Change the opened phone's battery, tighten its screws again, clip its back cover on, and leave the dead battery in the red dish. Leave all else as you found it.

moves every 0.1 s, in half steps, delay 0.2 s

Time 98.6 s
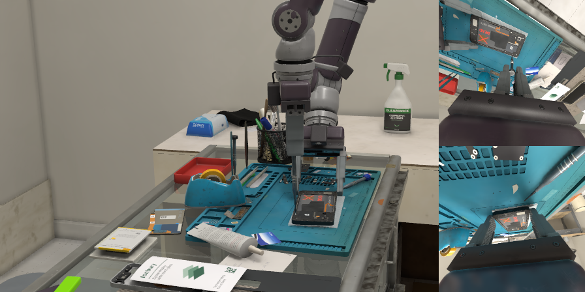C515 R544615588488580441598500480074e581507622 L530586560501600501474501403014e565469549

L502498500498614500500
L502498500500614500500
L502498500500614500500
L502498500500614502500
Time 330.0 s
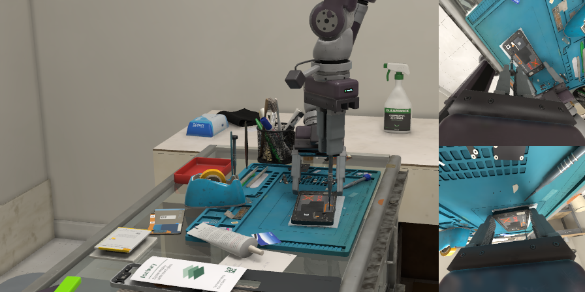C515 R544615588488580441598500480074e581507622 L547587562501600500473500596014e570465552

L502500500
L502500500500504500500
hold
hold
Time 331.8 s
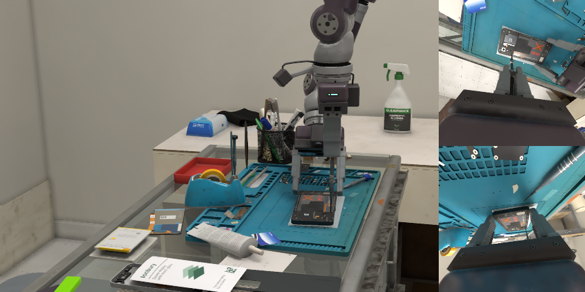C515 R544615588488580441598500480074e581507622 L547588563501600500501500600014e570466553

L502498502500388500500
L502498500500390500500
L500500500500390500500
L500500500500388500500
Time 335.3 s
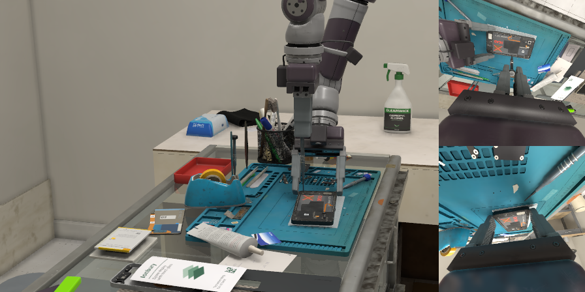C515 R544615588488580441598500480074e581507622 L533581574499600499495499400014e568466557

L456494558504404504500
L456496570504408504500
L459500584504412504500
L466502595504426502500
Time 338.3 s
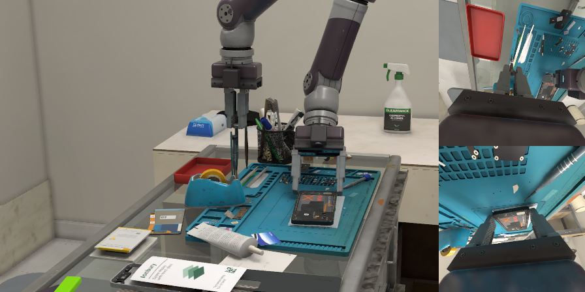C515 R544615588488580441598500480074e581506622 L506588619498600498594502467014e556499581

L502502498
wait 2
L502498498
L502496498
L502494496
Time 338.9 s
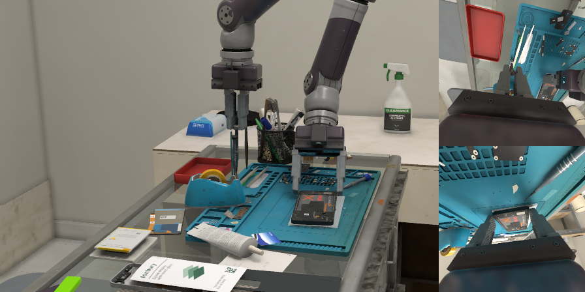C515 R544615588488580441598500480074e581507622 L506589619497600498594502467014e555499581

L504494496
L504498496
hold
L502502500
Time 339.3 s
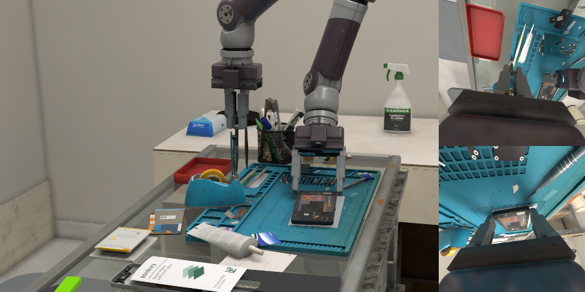C515 R544615588488580441598500480074e581506622 L507588619498600498594502467014e556498581

L502502500
L502502498
L502504498500500500500
hold
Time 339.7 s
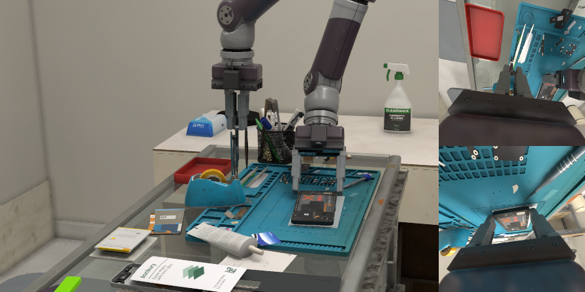C515 R544615588488580441598500480074e581506622 L507589619498600498594502467014e555499581

hold
L502500498
L502496498
hold
L504496500
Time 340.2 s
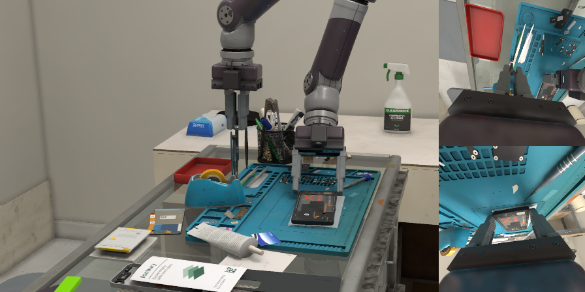C515 R544615588488580441598500480074e581507622 L506589619498600498594501467014e555499581

hold
L504498500
L502500498
L502502498
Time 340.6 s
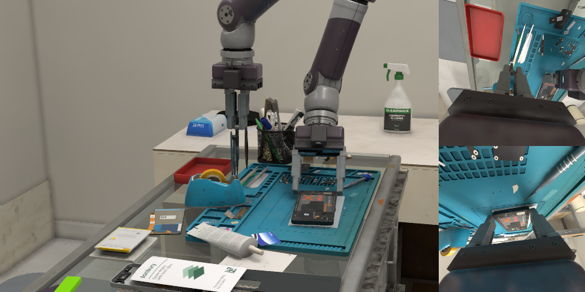C515 R544615588488580441598500480074e581506622 L507589619498600498594501467014e556499581

L502502498
L502504498
hold
Le493502505
hold
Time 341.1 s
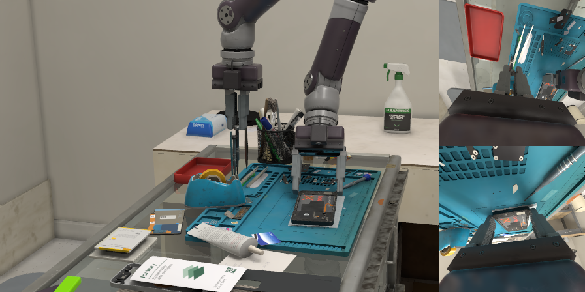C515 R544615588488580441598500480074e581507622 L507589619498600498594502467014e555499581

hold
hold
L502500498
L502496498
hold
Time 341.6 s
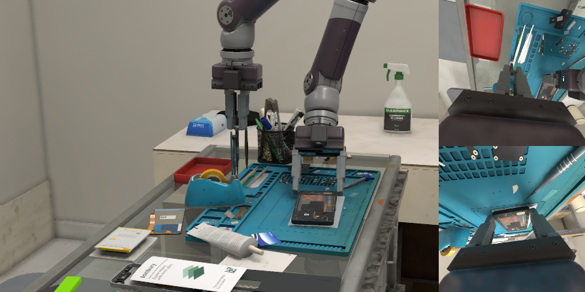C515 R544615588488580441598500480074e581507622 L507589619498600498594501467014e555499582

hold
hold
L502498500
L502500500
L502502498
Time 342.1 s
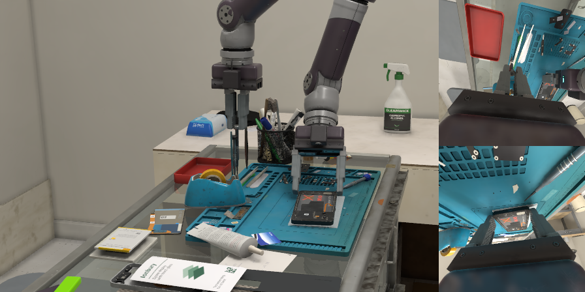C515 R544615588488580441598500480074e581506622 L506589619498600498594501467014e555498582

L502502498
L502502498
hold
hold
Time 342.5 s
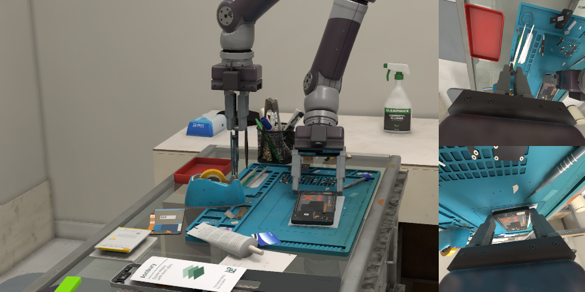C515 R544615588488580441598500480074e581506622 L506589619498600498594501467014e555499582

hold
L502502498
L502504498
L502504498
L504502498
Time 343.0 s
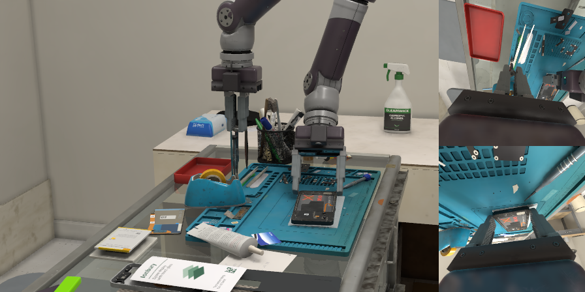C515 R544615588488580441598500480074e581506622 L506590619498600498594502467014e555499582

hold
hold
hold
L502498500500500500517
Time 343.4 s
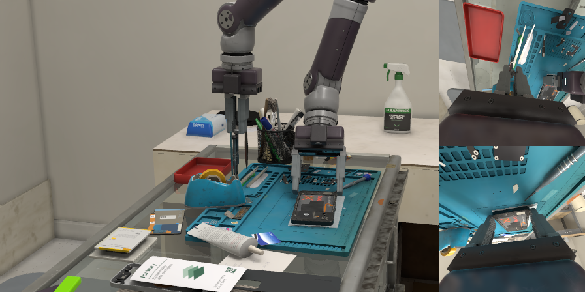C515 R544615588488580441598500480074e581506622 L506591619497600498594502467014e555500582

hold
hold
hold
L502488498
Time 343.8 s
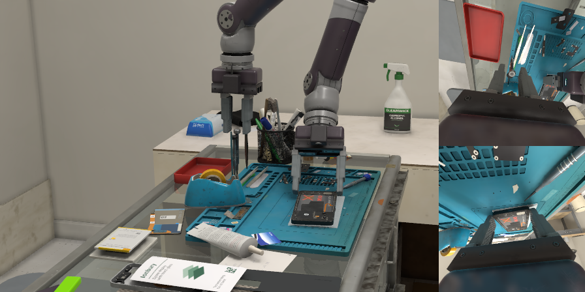C515 R544615588488580441598500480074e581506622 L506591619498600498594502467031e555500582

L502468498
L507452493500510500500
L516448486498528498500
L525460474498552498503
L534480461498578498500
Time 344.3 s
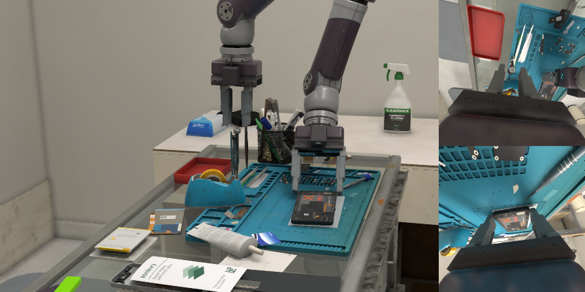C515 R544615588488580441598500480074e581506622 L507584618497600498593502462031e557493580

L541496454498596498500
L545502450498600496500
L545502450498602496500
L545502450498602498500
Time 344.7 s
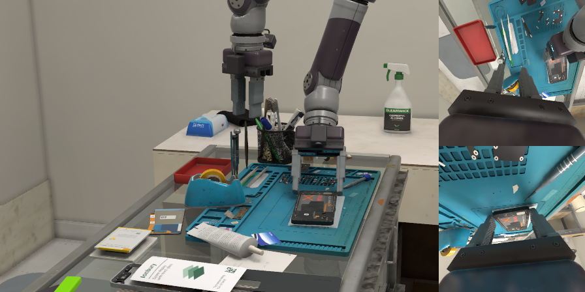C515 R544615588488580441598500480074e581507622 L514581610498600499557500418034e560482576

L545504452498600498500
L545508450496602498500
L545516452496600498500
L545528452498602498500
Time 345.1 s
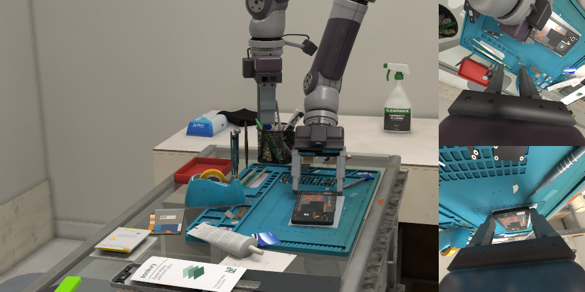C515 R544615588488580441598500480074e581507622 L523582600498600500487500401034e564475571

L545540452498602498500
L543550452498602498500
L543558452500602498500
L543564452500600498500
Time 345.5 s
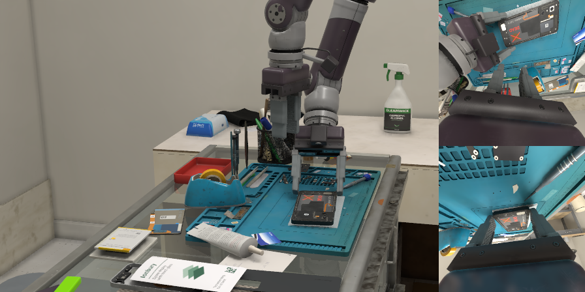C515 R544615588488580441598500480074e581507622 L532589590499600500424499435034e564474568

L543562454500594500500
L538558460500582500500
L527550473500558500500
L516538486500530502500
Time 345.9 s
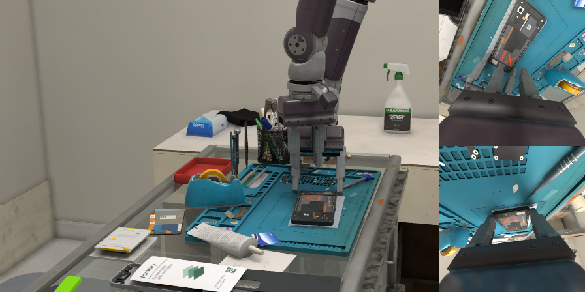C515 R544615588488580441598500480074e581507622 L540602580500600500400500499034e561481567

L507524495500512502500
hold
L502502500
hold
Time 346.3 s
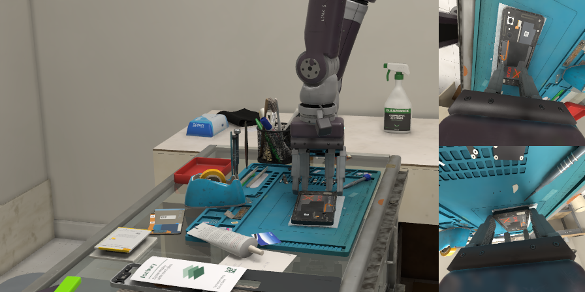C515 R544615588488580441598500480074e581507622 L543610578500600500402500520034e559485568

hold
hold
L502508500
L500520500
L500524500502500500500
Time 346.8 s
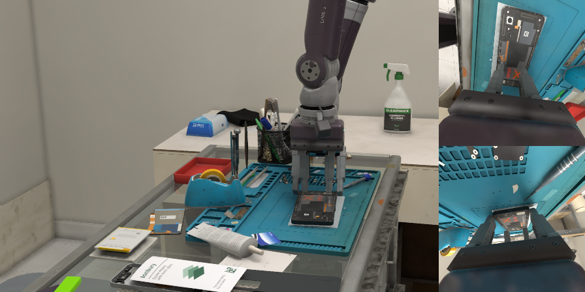C515 R544615588488580441598500480074e581507622 L543610578500600500402500520034e559486568

L500520502
L502512500
L504506500
L502502500
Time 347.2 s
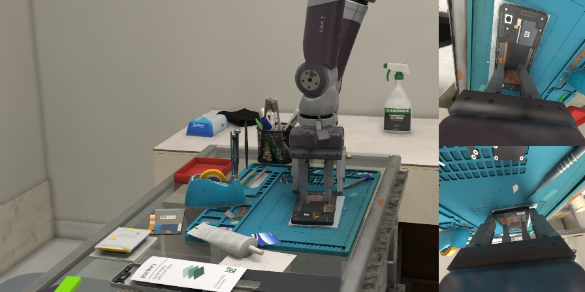C515 R544615588488580441598500480074e581507622 L542615578500600501402500520034e557490568

L502502500
hold
hold
L502504500500500498500
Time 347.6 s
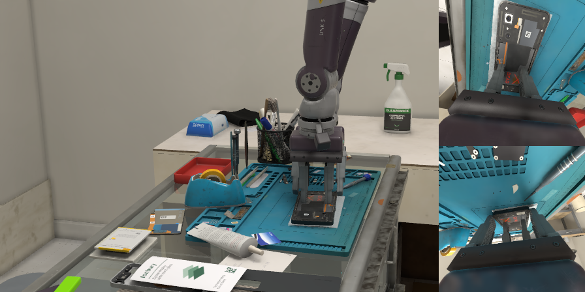C515 R544615588488580441598500480074e581507622 L542615578500600501402500520034e557490568

hold
hold
hold
hold
hold
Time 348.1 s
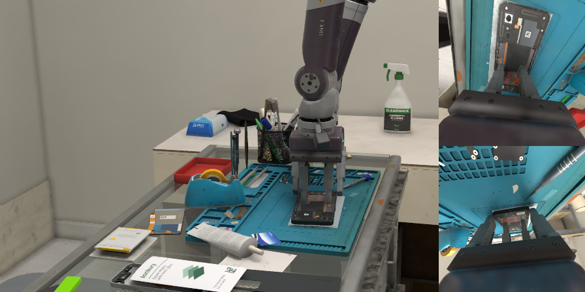C515 R544615588488580441598500480074e581507622 L542615578501600501402501520033e557491568

L502502500
hold
hold
L502502500502500502500
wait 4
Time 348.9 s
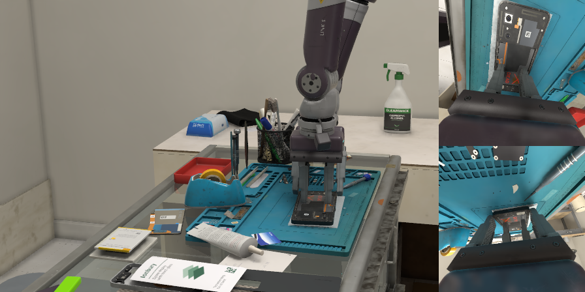C515 R544615588488580441598500480074e581507622 L542615578500600501402500520034e557490568

L502504500500500500500
hold
hold
L502502500
L502502500500500500497
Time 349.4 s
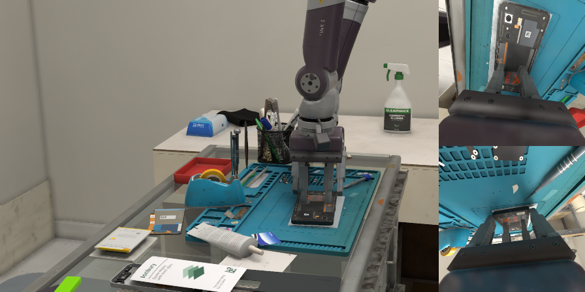C515 R544615588488580441598500480074e581507622 L542615578500600501402500520034e557491568

hold
L502502500500500500497
hold
L502502500502500500497
hold
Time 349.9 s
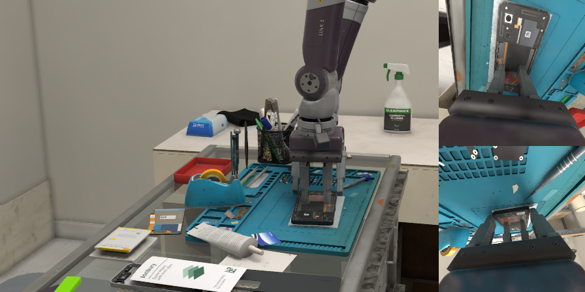C515 R544615588488580441598500480074e581507622 L542615578501600501402500520028e557491568

L502502500500500500497
hold
hold
hold
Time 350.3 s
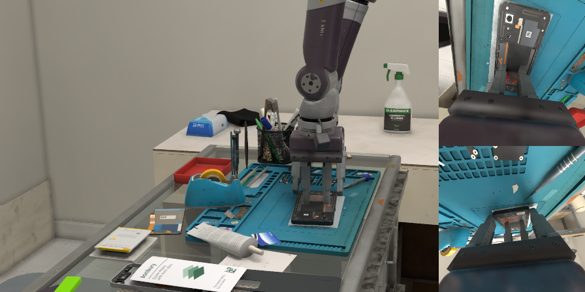C515 R544615588488580441598500480074e581507622 L542615578501600501402500520026e557490568

hold
L502500500
hold
hold
L502498500
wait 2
L504496500
hold
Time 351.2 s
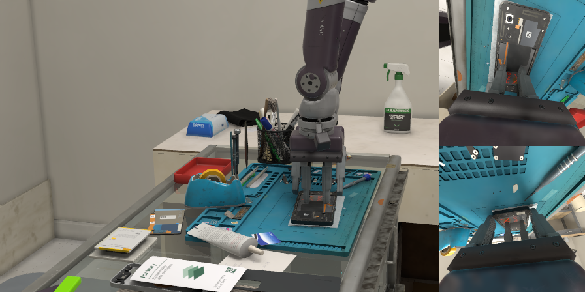C515 R544615588488580441598500480074e581507622 L542615578501600501402500520025e557490568

hold
hold
L502496500
L502496500500500500497
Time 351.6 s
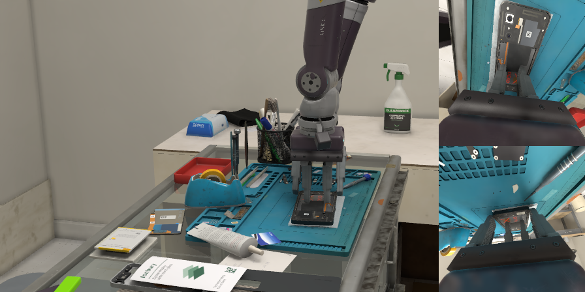C515 R544615588488580441598500480074e581507622 L543615578501600501402500520023e557490568

hold
L502498498500500500497
hold
L502498500500500500497
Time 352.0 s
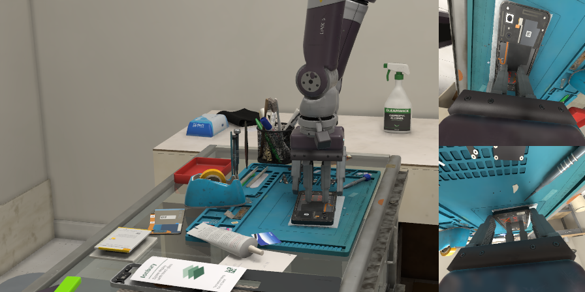C515 R544615588488580441598500480074e581507622 L543615578501600501402500520017e557490568

hold
L502498500500500500520
hold
hold
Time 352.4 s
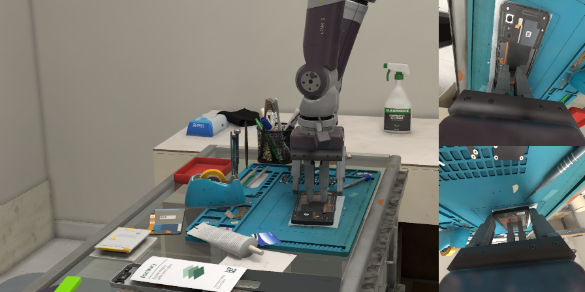C515 R544615588488580441598500480074e581507622 L543615578501600501402501520014e557490568

hold
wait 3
L500500500
hold
L500502500
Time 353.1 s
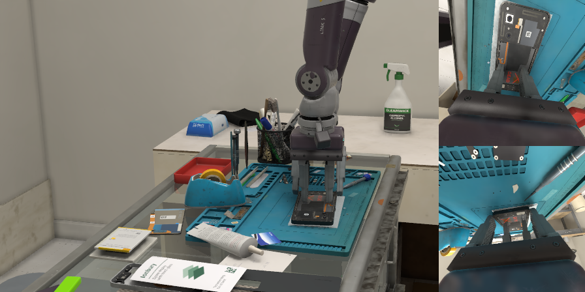C515 R544615588488580441598500480074e581507622 L543615578501600501402501520034e557490568

L502504500
hold
hold
hold
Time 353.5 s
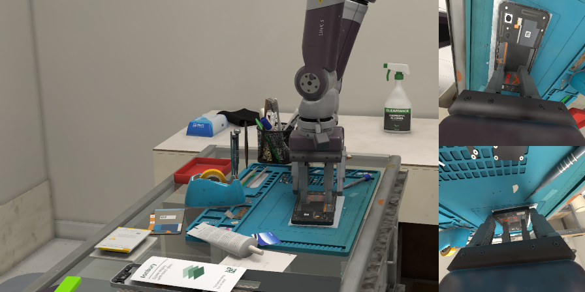C515 R544615588488580441598500480074e581507622 L542615578501600501402501520034e557490568

L502502500
hold
L502504500
hold
hold
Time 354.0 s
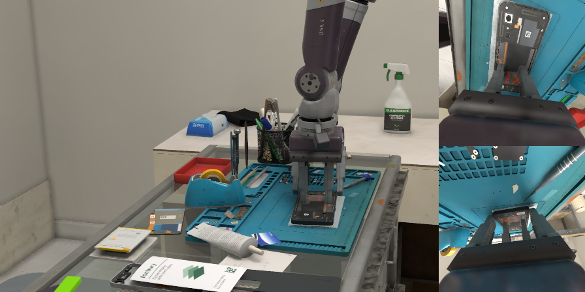C515 R544615588488580441598500480074e581507622 L542615578501600501402500520034e557491568

L502502498
L502500498500500500497
hold
L502500500500500500497
